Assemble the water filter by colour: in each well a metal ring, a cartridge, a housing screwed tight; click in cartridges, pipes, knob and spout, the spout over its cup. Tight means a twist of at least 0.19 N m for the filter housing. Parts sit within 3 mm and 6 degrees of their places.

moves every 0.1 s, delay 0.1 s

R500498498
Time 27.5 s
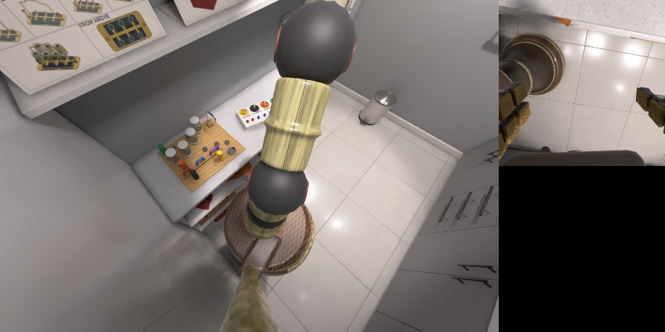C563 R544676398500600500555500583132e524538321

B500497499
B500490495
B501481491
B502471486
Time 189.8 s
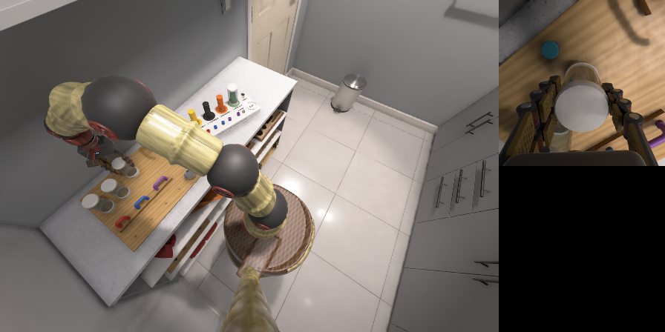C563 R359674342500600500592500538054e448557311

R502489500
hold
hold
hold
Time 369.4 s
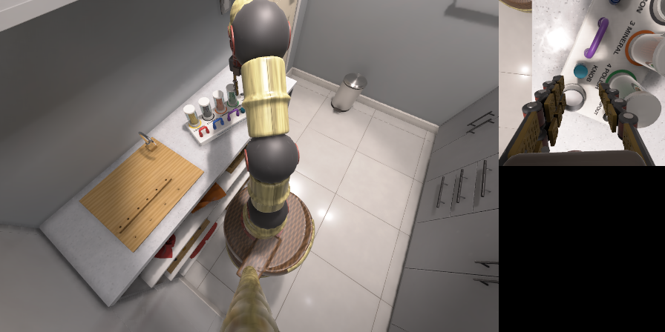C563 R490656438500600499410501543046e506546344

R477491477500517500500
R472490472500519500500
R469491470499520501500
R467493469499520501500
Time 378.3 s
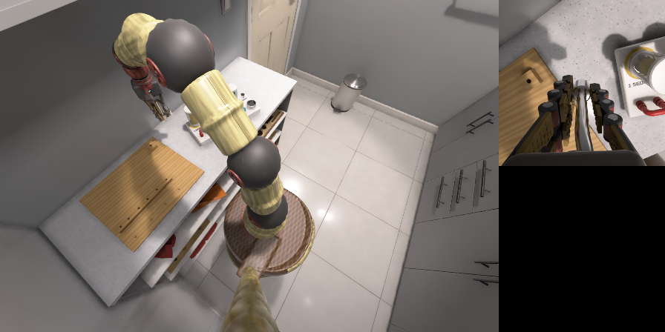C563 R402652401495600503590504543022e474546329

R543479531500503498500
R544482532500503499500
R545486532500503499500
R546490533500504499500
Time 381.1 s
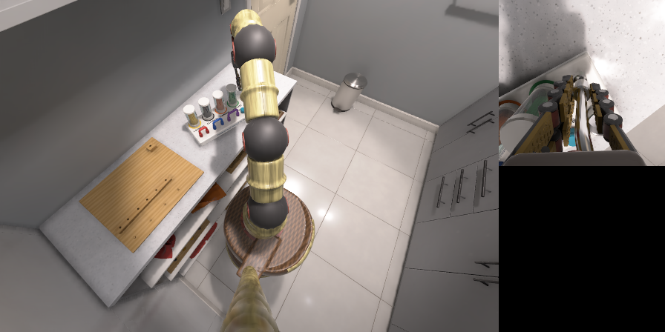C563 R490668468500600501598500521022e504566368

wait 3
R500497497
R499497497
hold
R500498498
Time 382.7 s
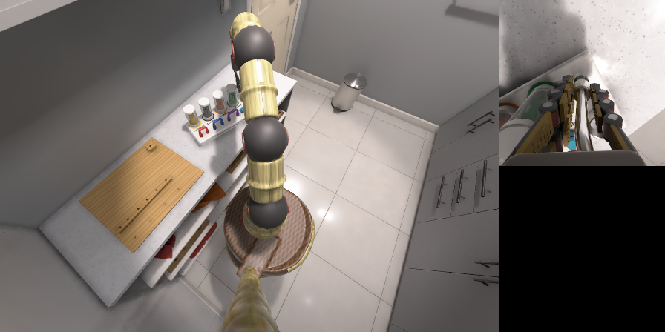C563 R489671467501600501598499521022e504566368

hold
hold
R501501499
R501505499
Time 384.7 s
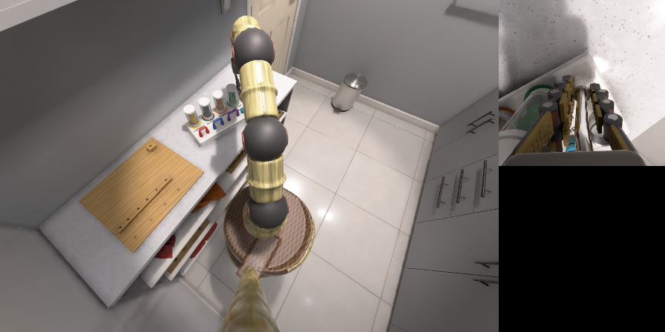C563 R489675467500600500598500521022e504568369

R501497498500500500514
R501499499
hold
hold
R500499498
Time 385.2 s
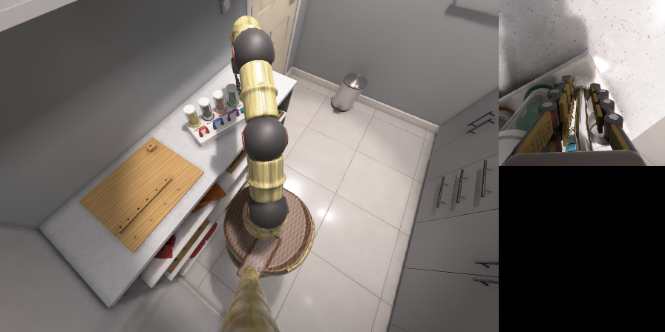C563 R490675467500600500598500521025e504568370

hold
hold
hold
hold
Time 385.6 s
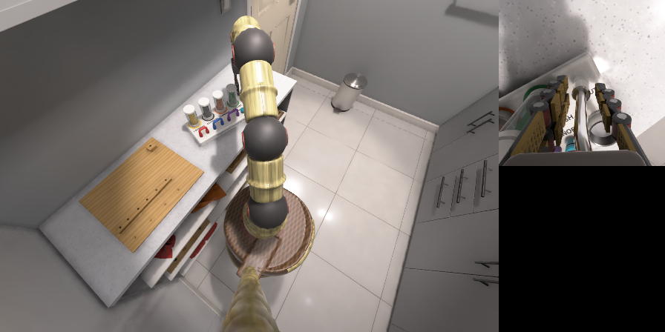C563 R489676467500600500598500521036e504568369

R500491499500499500500
R500482499500497500500
R500468499501495500500
R501457498501493500540
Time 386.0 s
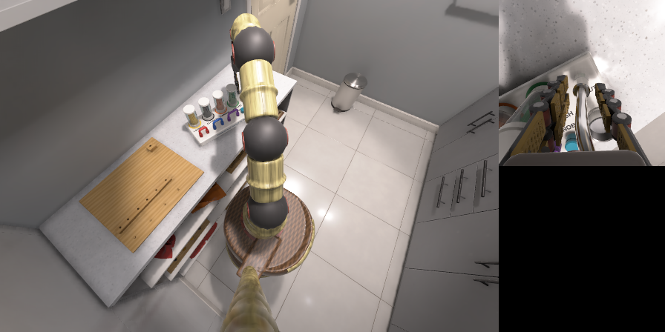C563 R489671467500600500597500524036e504567369

R501447498500492500540
R501444498500492500540
R500448499500495500540
R502454498500498500540
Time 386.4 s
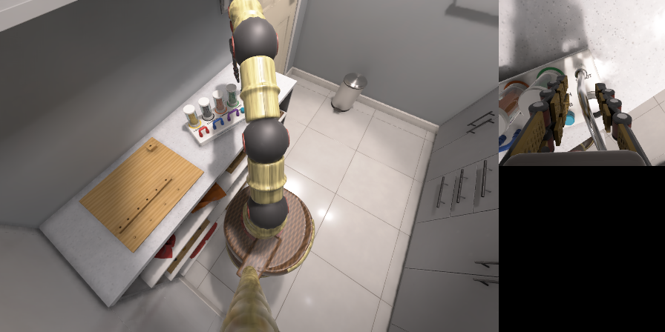C563 R490650467500600501594499534038e504561364

R511465492499500500540
R522474484499500500540
R535484475500500500540
R544491469500500500540
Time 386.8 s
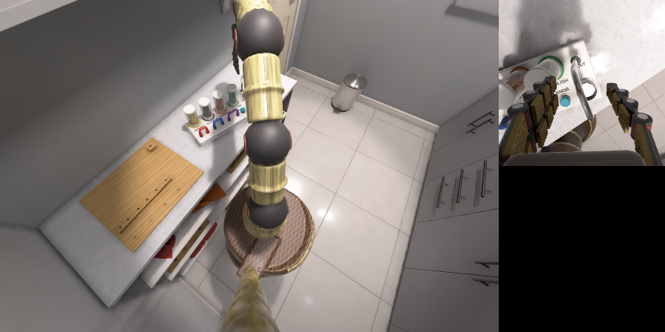C563 R496638463500600501594500535071e507555360

R547496467500501500540
R546497468500500500540
R542499471499500499539
R537499474
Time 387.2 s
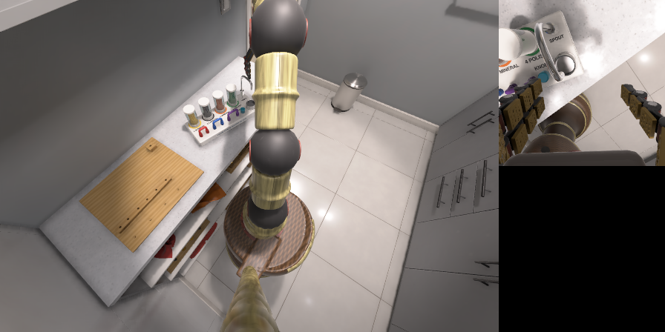C563 R514636451500600502594500535106e514546348

R527499481
R517498487500500500500
R508498493
hold
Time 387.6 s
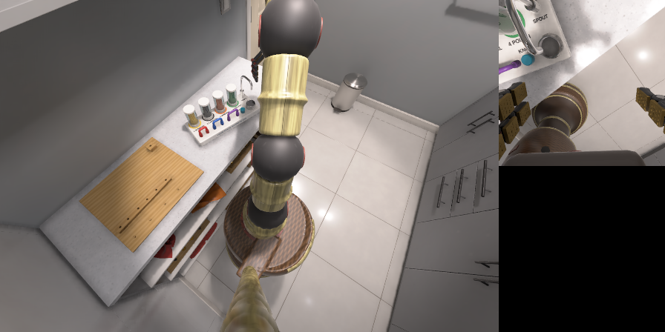C563 R524637444500600501594500535132e518542342

hold
hold
hold
hold
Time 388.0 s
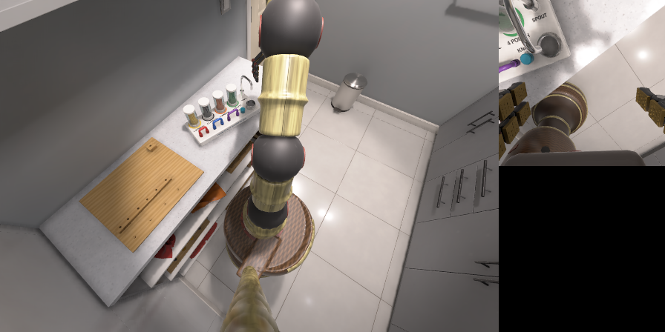C563 R525637444500600501594500535132e519542342

hold
hold
hold
hold
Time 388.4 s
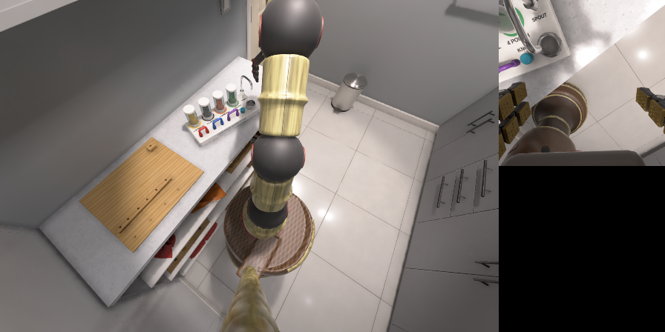C563 R524637444500600501594500535132e519542342

hold
hold
hold
hold
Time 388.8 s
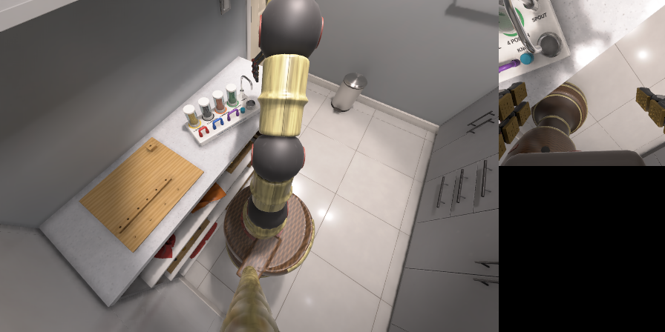C563 R524637444500600501594500535132e519542342

done
